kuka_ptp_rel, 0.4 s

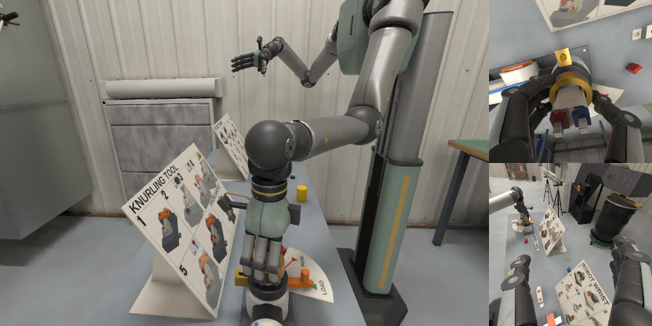R joints 21 48 -2 129 -66 2 149, 506 -119 506, 42 83 -37, 91 -37 21, 126, tips 0 -75 145, 23 74 147, 0 74 147, -23 74 147. L joints 15 19 44 76 15 -100 12, 405 639 140, -1 0 -100, -30 -96 0, 58, tips 0 39 145, 23 -31 147, 0 -37 146, -23 -27 146. Torso joints 918. Base. Camera 405 993 475, 11 -93 -35, -99 -11 -3

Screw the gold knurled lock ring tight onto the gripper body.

R: PTP_REL {A1 -0.05, A2 0.02, A3 0.06, A4 0.03, A5 0.01, A6 0.03, A7 0.00}
L: PTP_REL {A1 1.06, A2 -0.97, A3 5.95, A4 0.02, A5 -21.05, A6 0.19, A7 -30.56}
L: GRIP(43.1)
